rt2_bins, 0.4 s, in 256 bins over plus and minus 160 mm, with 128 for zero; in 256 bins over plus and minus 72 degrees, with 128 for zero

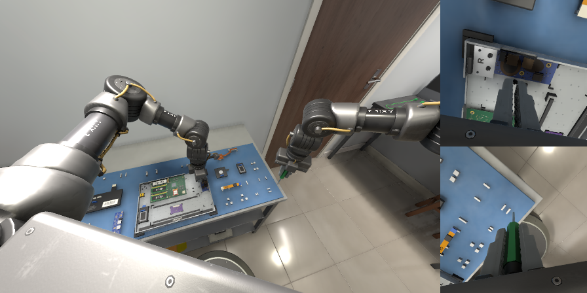R 505 -160 168, 0 0 -100, -15 -99 0, 16. L 455 204 57, -4 6 -100, -87 -49 0, 5. Base. Head 14 48. Camera 127 18 695, 65 16 -74, 24 -97 0

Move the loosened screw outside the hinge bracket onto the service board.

0 128 128 128 128 128 128 255 169 182 131 128 128 128 244 128 128 128 128 128
